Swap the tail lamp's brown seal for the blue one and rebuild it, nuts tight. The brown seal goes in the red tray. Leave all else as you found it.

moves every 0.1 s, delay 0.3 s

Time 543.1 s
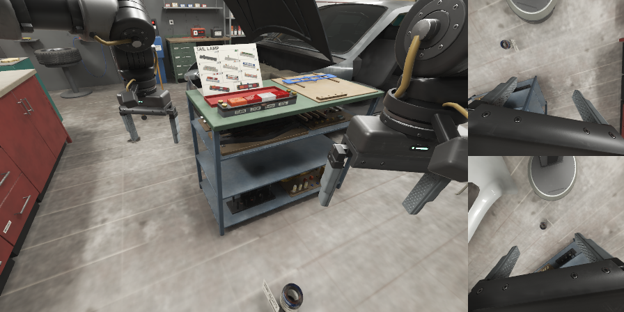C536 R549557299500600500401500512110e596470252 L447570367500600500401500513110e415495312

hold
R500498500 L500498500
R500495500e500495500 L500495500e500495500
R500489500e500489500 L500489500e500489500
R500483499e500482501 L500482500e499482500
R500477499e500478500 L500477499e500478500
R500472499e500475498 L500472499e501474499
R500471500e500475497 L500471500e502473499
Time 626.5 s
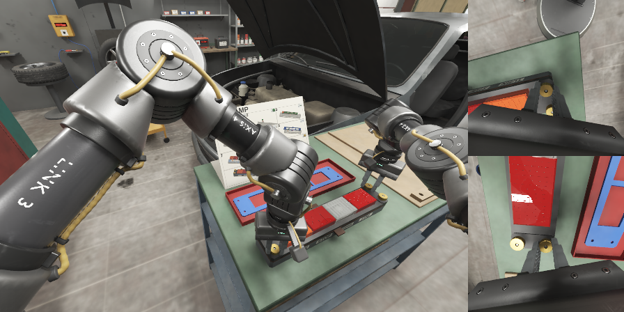C536 R619625376500600500429500570023e594552317 L526625319500600500400500499023e476517319

R500500500500434500500e502497499 L500500500500434500500
R500500500500434500500e500500500 L500500500500434500500
R500500500500434500500e500500500 L500500500500434500500
R500500500500435500500e500500500 L500500500500435500500
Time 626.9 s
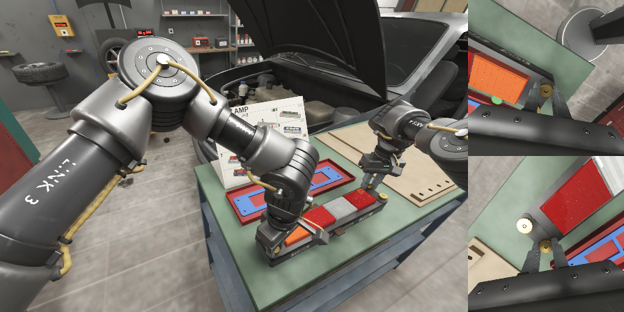C536 R619625375500600500401500487023e599545314 L526625319500600500439500421023e473523323

R500500500500435500500e500500500 L500500500500435500500
R500500500500435500500e500500500 L500500500500435500500
R500500500500435500500e501499500 L500500500500435500500
R500500500500434500500e501499500 L500500500500434500500
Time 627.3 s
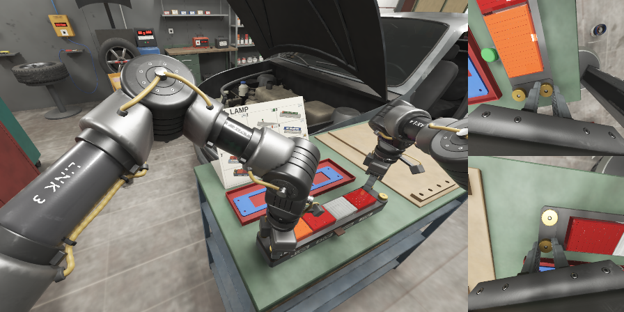C536 R619625375500600500436500423023e599545314 L526625319500600500509500400023e472527325

R500500500500434500500e499500500 L500500500500434499500
R500500500500435500500e499501500 L500500500500434499500e499503501
R500500500500435500500e500500500 L500500500500435500500
R500500500500435500500e500500500 L500500500500436500500e501496499
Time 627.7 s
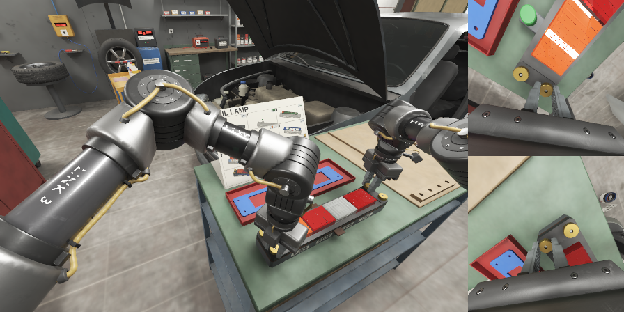C536 R619625375500600500515500401023e599545314 L526625318500600500581500441023e471532327

R500500500500435500500e500500500 L500500500500435500500e500500500
R500500500500435500500e500500500 L500500500500435500500e500497499
R500500500500435500500e500501500 L500500500500435500500e500499500
R500500500500434500500e500500500 L500500500500435500500
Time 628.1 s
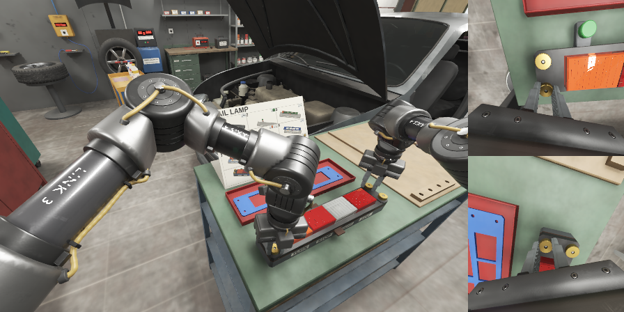C536 R619625375500600500584500446023e599545314 L526625318500600500598500521023e470534328

R500500500500434500500e500500500 L499500500500434500500e500499500
R500500500500434500500e500500500 L499500500500434500500
R500500500500435500500e500500500 L499500500500435500500e500496499
R500500500500435500500e500499500 L499500500500435500500e500498499
